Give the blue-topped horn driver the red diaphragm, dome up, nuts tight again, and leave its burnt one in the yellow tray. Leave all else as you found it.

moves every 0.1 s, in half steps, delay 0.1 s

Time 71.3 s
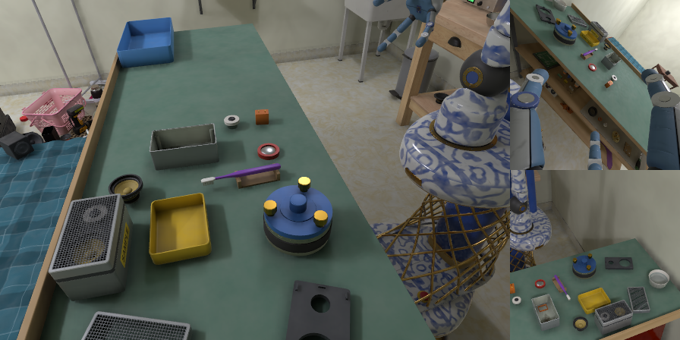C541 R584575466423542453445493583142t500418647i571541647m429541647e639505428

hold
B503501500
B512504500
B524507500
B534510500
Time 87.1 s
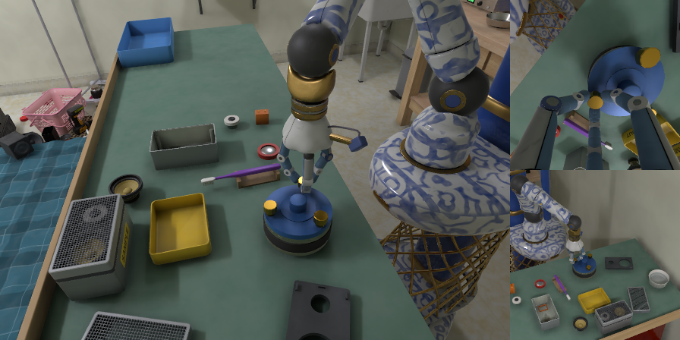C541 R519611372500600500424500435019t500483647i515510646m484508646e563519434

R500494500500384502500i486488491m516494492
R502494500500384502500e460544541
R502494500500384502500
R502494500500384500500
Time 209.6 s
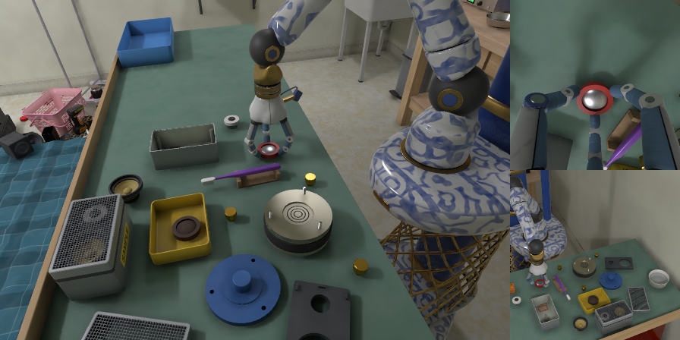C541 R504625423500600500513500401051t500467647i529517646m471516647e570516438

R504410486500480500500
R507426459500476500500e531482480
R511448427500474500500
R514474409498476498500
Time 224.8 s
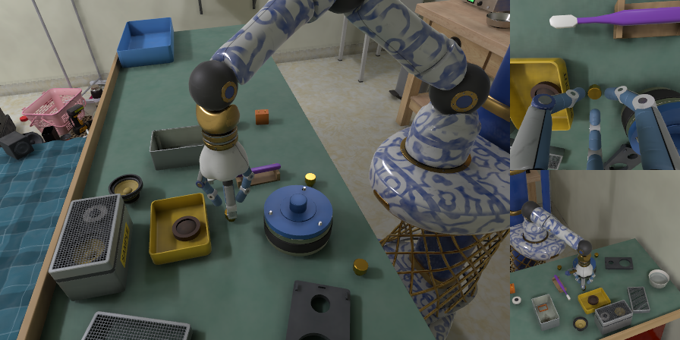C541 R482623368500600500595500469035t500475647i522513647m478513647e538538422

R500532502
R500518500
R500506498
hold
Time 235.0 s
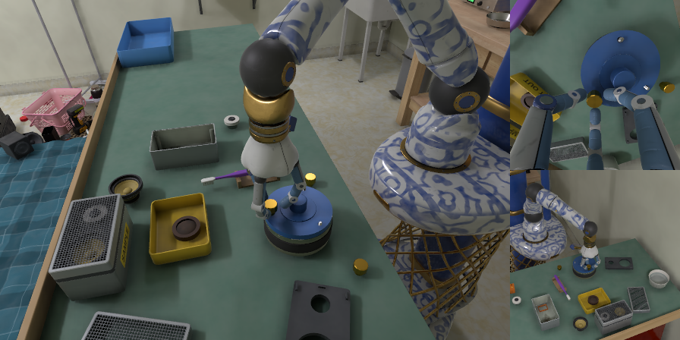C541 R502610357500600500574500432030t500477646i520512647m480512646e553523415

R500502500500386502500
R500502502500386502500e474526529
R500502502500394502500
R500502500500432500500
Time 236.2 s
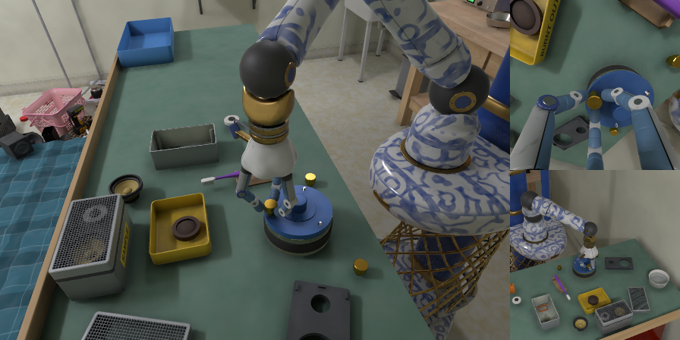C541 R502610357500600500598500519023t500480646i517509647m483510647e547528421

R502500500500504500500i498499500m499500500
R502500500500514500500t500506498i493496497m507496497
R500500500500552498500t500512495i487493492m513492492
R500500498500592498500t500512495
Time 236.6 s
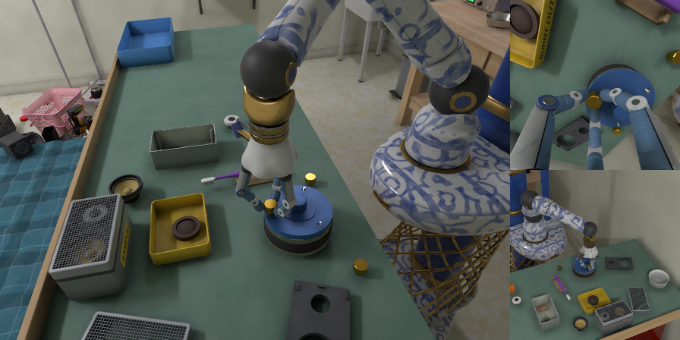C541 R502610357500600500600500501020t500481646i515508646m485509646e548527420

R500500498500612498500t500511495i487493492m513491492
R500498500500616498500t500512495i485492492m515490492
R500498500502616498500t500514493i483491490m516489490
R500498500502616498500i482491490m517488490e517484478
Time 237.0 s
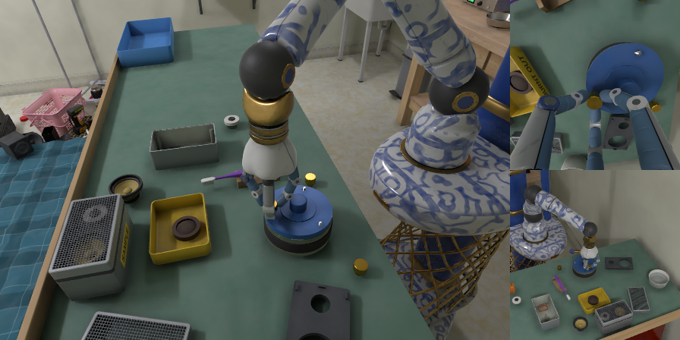C541 R502611357500600500567500426019t500482646i515508646m485509646e553522414

R500498500500616498500
R500498500500616498500
R500498500502616498500
R500498500502616498500
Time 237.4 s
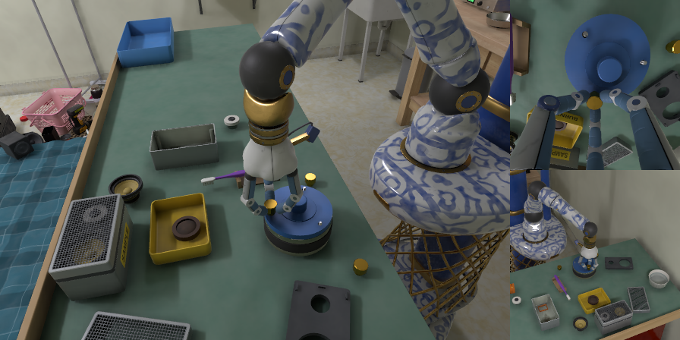C541 R502611357500600500487500401019t500482646i514508646m485509646e557520409

R500498500500616500500
R500498500500616500500
R500498500500616498500e510496485
R502498500500616498500
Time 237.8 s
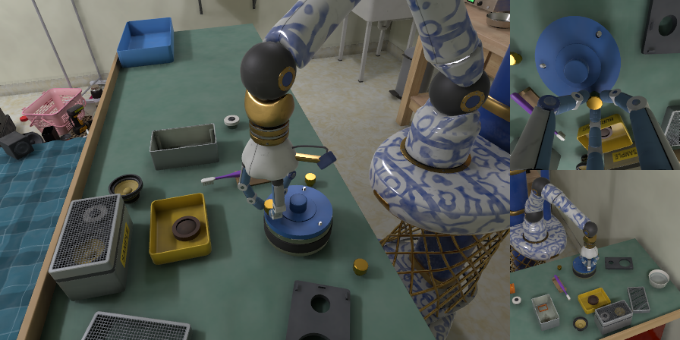C541 R502610357500600500416500445019t500482646i514508646m485509646e560518405

R502500502500616498500
R502500500500616498500
R502498500500616498500
R502498500500616498500
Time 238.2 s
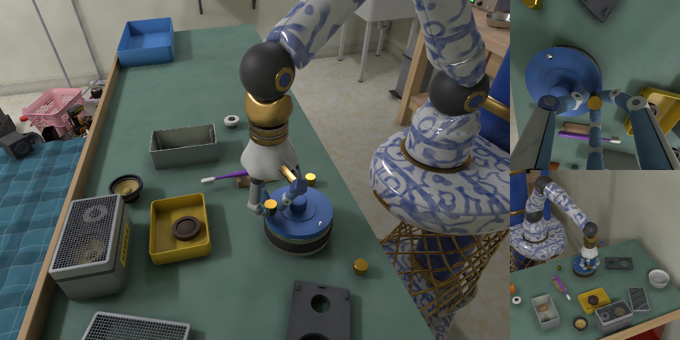C541 R502610357500600500404500528019t500482646i514509646m485509646e563517401

R502500500500616498500
R502500500502616498500
R502498500502616498500
R502498500500616500500e509498489
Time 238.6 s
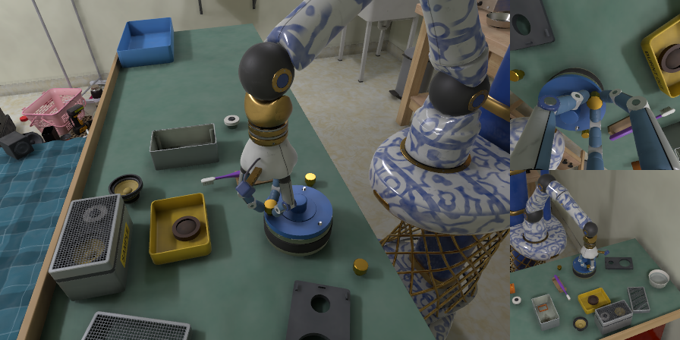C541 R502610357501600500459500591019t500482646i514508646m485509646e565517397

R502500498500616500500
R502500498500616500500
R502498498500616500500i483489490
R502498498500610498500
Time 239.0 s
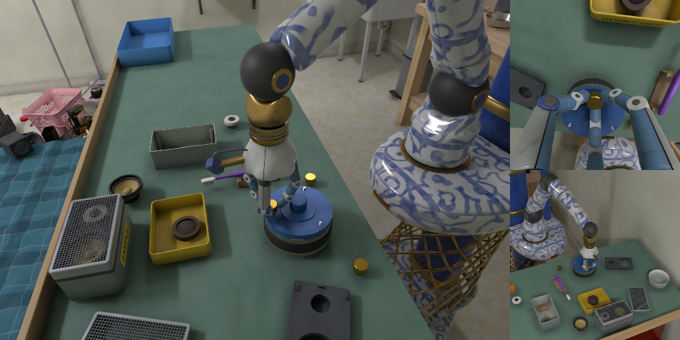C541 R502610357500600500542500591019t500482646i515508646m485509646e567517394

R500498498500568498500
R500498498500524500500
Ri482490489m516487489
hold
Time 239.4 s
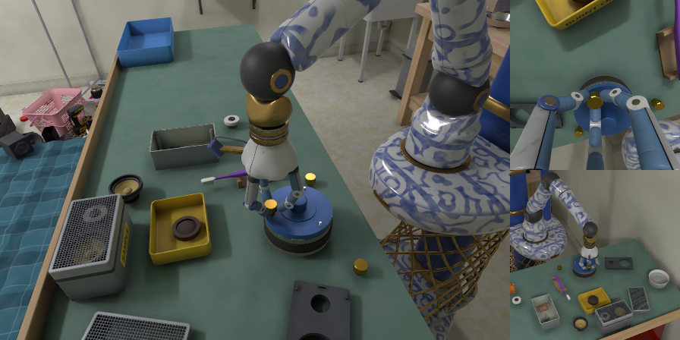C541 R502610357500600500568500573019t500482646i515508646m485509646e568517392

Rt500510496i486492493m512490493
Rt500504499i495497498m504497498
R500500498500494500500t500499500i501500500m500501500
R500498498500486500500t500499500i501500500m499501500
R500496498500472500500t500498500i501500500m499501500
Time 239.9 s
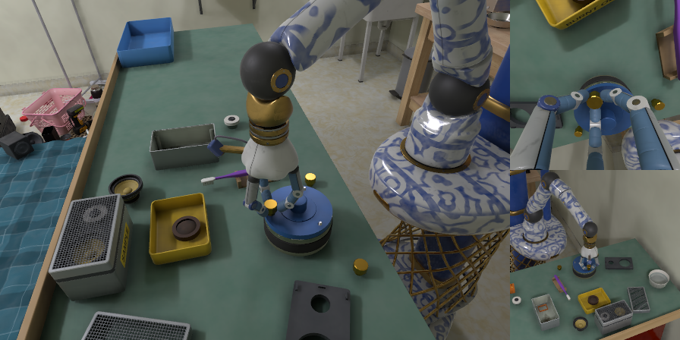C541 R502610357500600500566500575022t500481646i516509647m484510646e568517392

R500496500500438500500t500498499i501500499m498501499
R500498500500404500500i501500499m498501500
R500500500500388502500t500499500i501500499
R500500500500386502500m499500500
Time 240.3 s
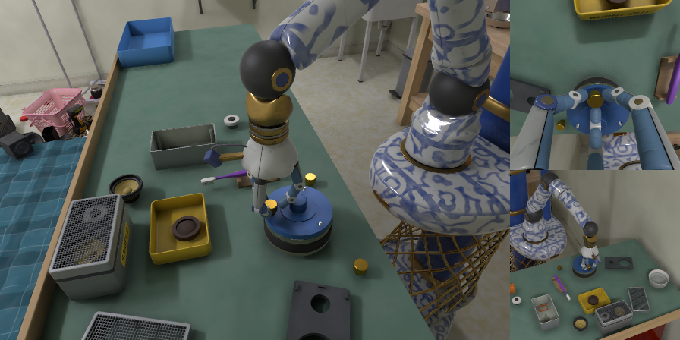C541 R502610357500600500519500598026t500479645i518510646m483511646e567517395

R502500502500386500500e487500523
R500500502500384500500i501501500m499500500
R500500500498384500500
R500500500498386500500t500499500i501501500m498500500
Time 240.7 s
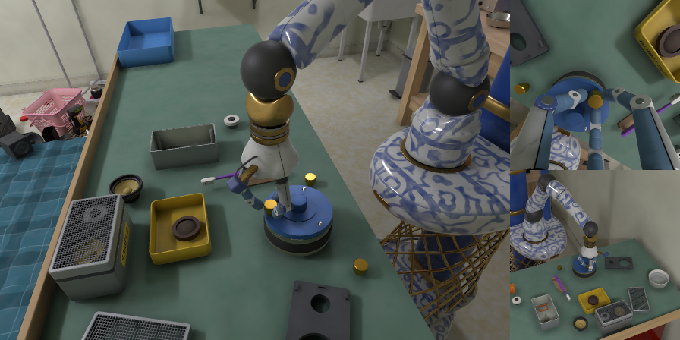C541 R502610357500600500439500579027t500478646i519510646m482511646e564517399

R500500500500386502500
R500500500500386502500
R500498500500386500500t500499501i501501501
R500498502500384500500
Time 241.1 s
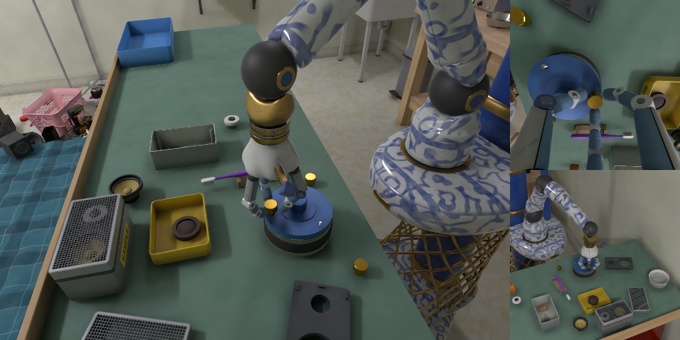C541 R502610357500600500400500506029t500478646i519511646m480511646e562517402

R500500500498386500500
R500500500498386502500e485508524
R500500500500386502500
R500500502500384502500
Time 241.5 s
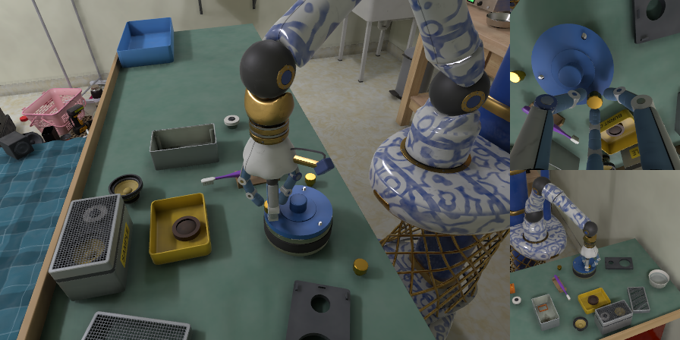C541 R502610357500600500430500429031t500477647i520512647m480511646e559519407

R500498500500384500500
R500498500500386500500
R500500500500386502500
R502500500500386502500
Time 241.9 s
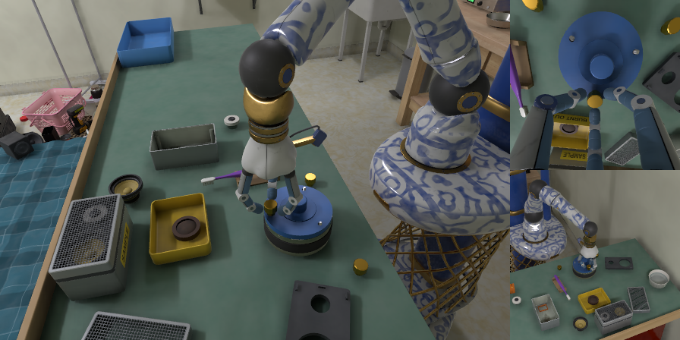C541 R502610357500600500508500400031t500477647i520512647m480511646e556520411

R502500500500386502500e478514529
R500500500498386502500
R498500502498384502500
R500502502500384502500
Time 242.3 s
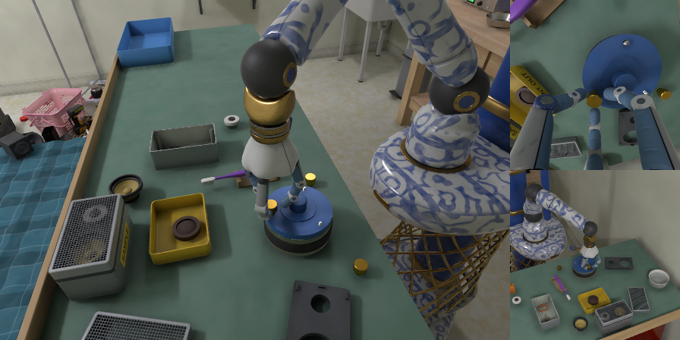C541 R502610357500600499580500440031t500477647i520512647m480511646e552524417

R500504500500386502500
R500504500500394500500
R500502500500434500500
R500500500500476500500
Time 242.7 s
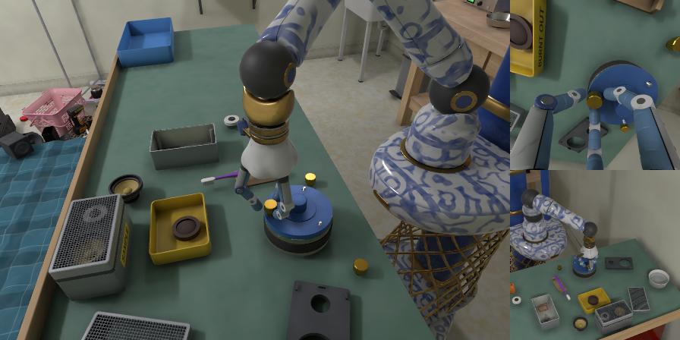C541 R502611357500600500599500515031t500477647i520512647m480511646e547528421

hold
hold
Rt500504500i497498500m502499501
R502500500500502500500t500506500i495497500m503498501
Rm504498500
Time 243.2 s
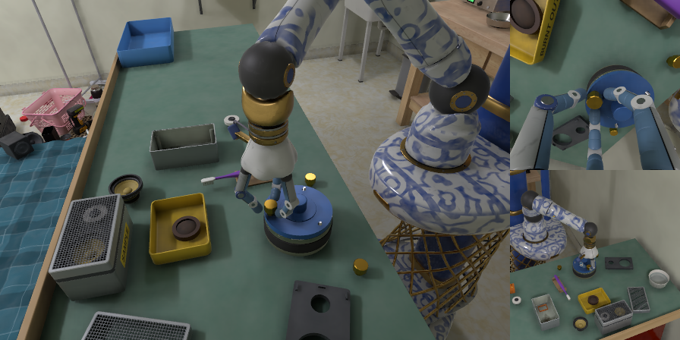C541 R502611357500600500598500519028t500479647i519511647m481511647e547528421

R500500500500504500500t500501500i495497500m505497500
R500500500500506500500i495497500m505497500
R500500500500514500500t500505498i496498498m503498499
R500500500500550500500t500511495i489494493m510495494
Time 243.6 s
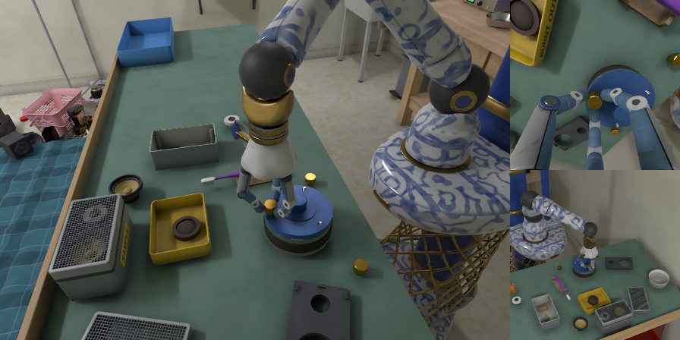C541 R502611357500600500599500516022t500480648i516509648m484509648e548527421

R500500500500592500500t500517493i482490489m516491490
R500500500500612498500t500517492i480489488m518488488
R500498500500616498500e519484476
R500498500502616498500i481490489
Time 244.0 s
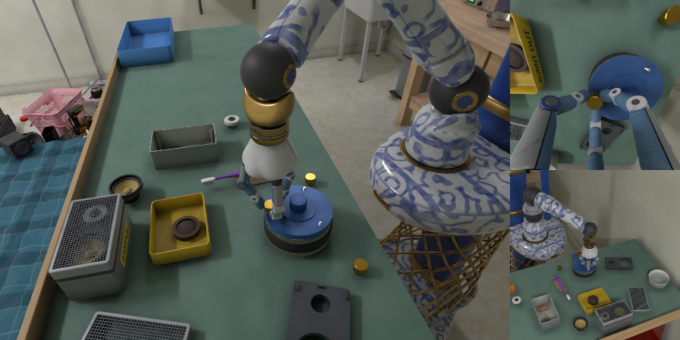C541 R502611357500600500587500451019t500482647i515508646m485510646e552523416

R500498500502616498500m516487489
R500498500500616498500
R502498500500616498500
R500498500500616498500
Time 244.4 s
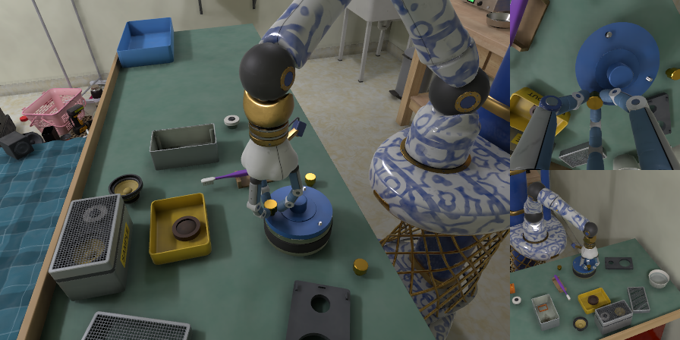C541 R502611357500600500520500402019t500483647i515508646m485510646e556520410

R500498500500616498500
R502498500500616498500i480491488m516487489e512492483
R502498500502616498500
R502498500502616498500
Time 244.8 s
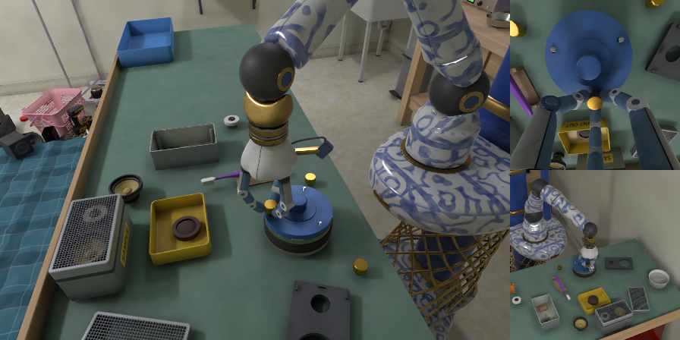C541 R502611357500600500438500421019t500483647i515508646m485510646e559519406

R500498500500616500500
R500498500500616500500
R502498500500616500500
R502498500500616498500
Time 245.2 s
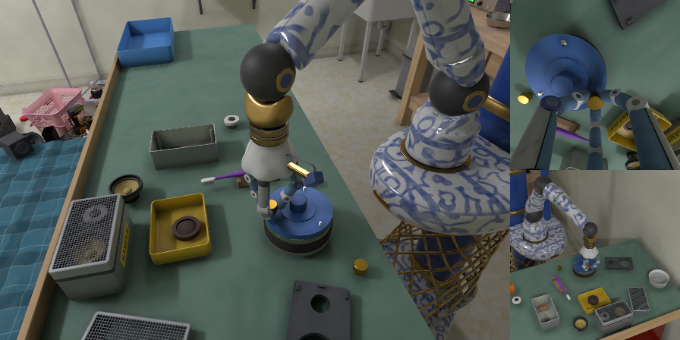C541 R502611357500600500400500496019t500483647i514509646m485510646e562517401

R502498500500616498500
R502498500500616498500m516485489e507498489
R502498500500616500500
R502498500502616500500
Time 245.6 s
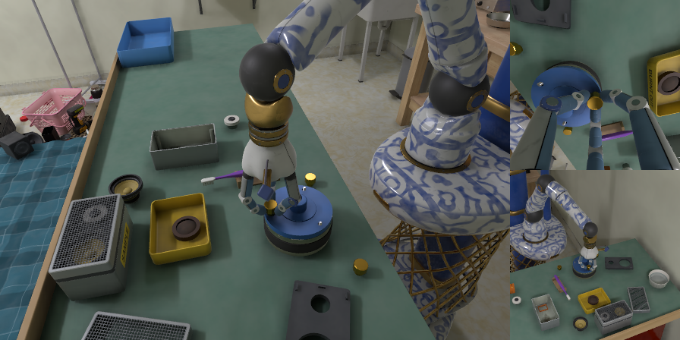C541 R502611357500600500432501573019t500483647i515509646m485510646e564517398

R502498500502616498500
R502498500500616498500
R502498500500616500500
R502498498500616500500
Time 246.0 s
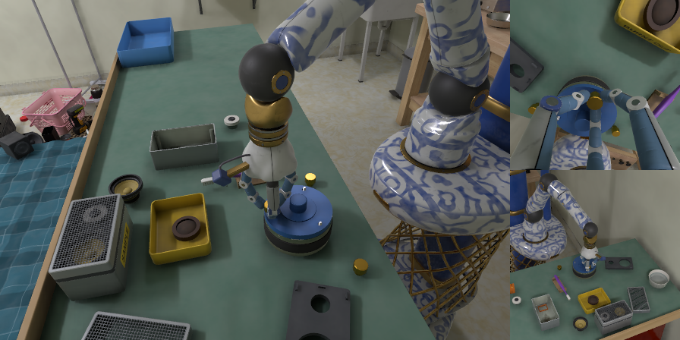C541 R502611357500600500511500599019t500483647i514509646m485509646e567517394

R502498498500608500500
R502498498500568500500
R502498498500526500500
hold
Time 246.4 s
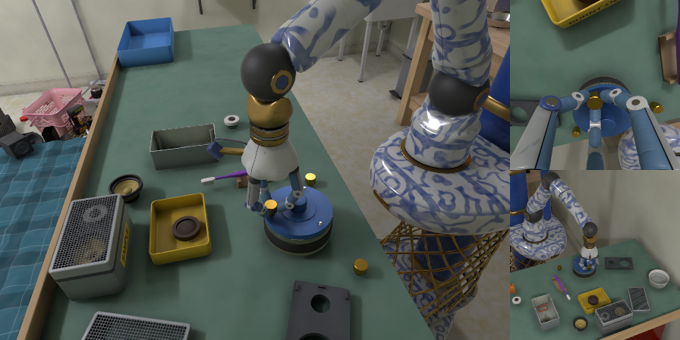C541 R502611357500600500568500574019t500483647i515509646m485509646e568516392

hold
R500498498500496500500t500512495i485493492m513489492
R500498498500492500500t500504499i495497498m504496498
R502496498500486500500t500499500i501500500m499500500
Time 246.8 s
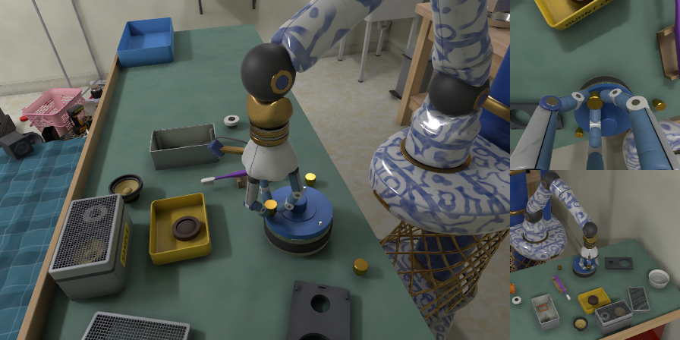C541 R502611357500600500568500574019t500483647i515509646m485509646e568517392

R502494498500472500500t500499500i501500500m499501500
R500496498500436500500t500498499i501501499m499501499
R500498500500404500500t500498499i501500499m498501500e488502519
R500500502500388500500t500497500i502501499m497502500
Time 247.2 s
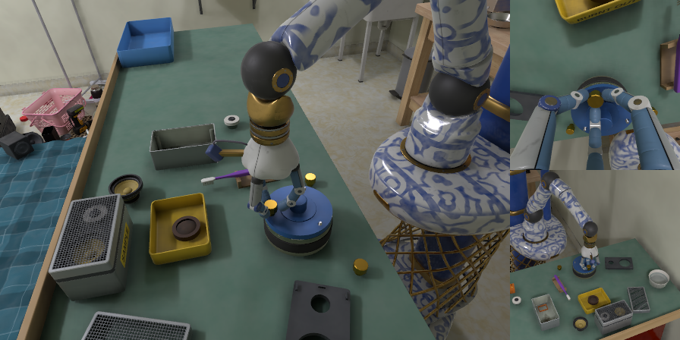C541 R502610357500600500539500592024t500480647i518511647m483510646e567517394

R500498502500386500500t500497500m498501500
R500498500500384502500i502501500
R500500500500386502500m499500500
R500500500500386500500
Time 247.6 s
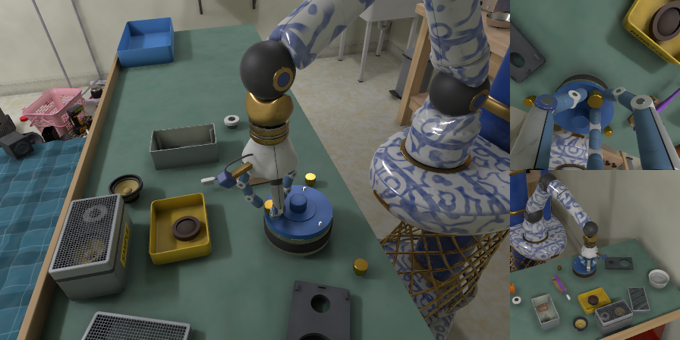C541 R502610357500600500457500590029t500477647i519512646m481511646e565517397

R500500500500386500500
R500500500498384500500
R502500500498384500500
R500500500500386502500e487504523
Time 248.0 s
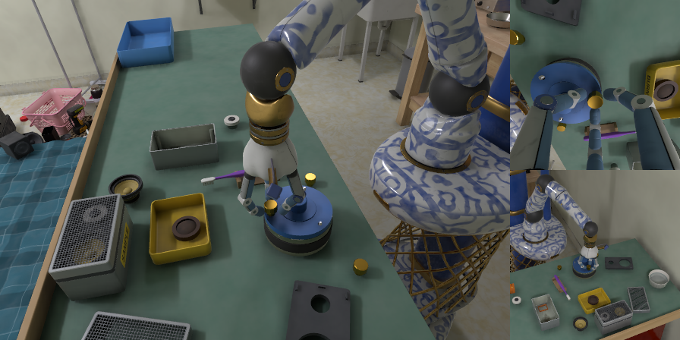C541 R502610357500600500404500526030t500477647i520512646m481511646e563517401

R500500500500386502500
R500498502500386500500
R500498500500386500500
R500500500498386500500
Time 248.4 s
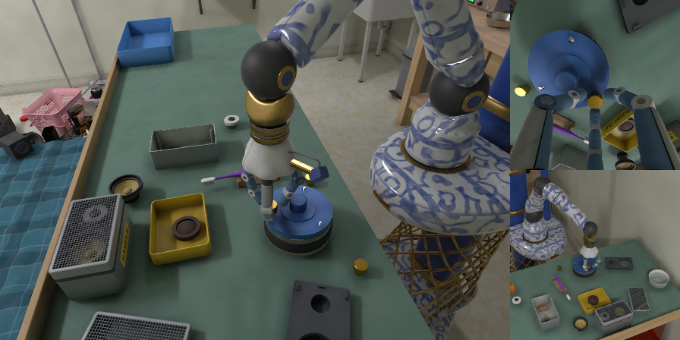C541 R502610357500600500417500445030t500477647i520512646m481511646e560518405

R500500500498384500500
R500500500500384502500
R500498502500386502500
R500498502500386502500e483510526
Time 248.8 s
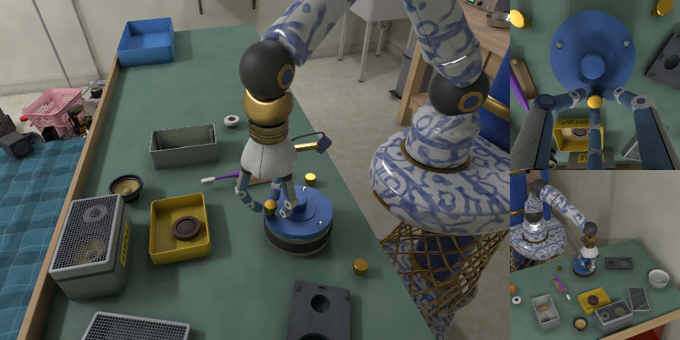C541 R502610357500600500487500401030t500477647i520512646m481511646e557520409

R500500500498386502500
R500500500500386502500
R500500500500384502500
R500500500500386502500
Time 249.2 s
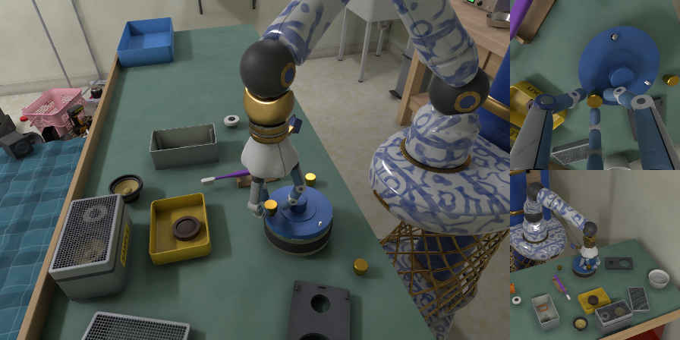C541 R502610357500600500566500425030t500477647i520512646m480511646e553522415

R500502502500386500500
R502504500500384500500e472524531
R500504500498392502500
R500502500498434502500
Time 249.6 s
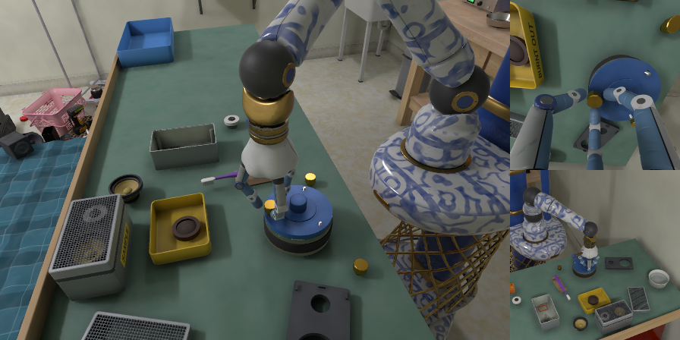C541 R502611357500600500600500500030t500477647i520512646m480511646e548527420

R500500500500476500500
hold
hold
R502500500500502500500t500503500i498499500m501499500
